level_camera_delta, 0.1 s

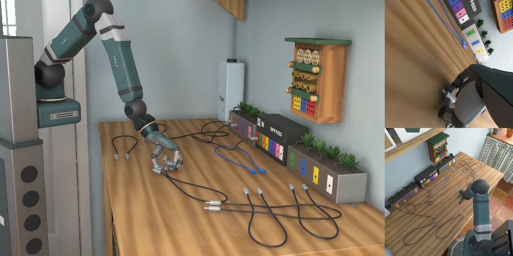R -78 483 1450, -2 95 -31, 99 -2 -14, 3, tips 17 33 105, 18 58 106, 6 44 69. Base. Camera 479, 0 22 97, 100 -2 0

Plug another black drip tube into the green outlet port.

R501502505520526494498t501501500i500498500m500500498
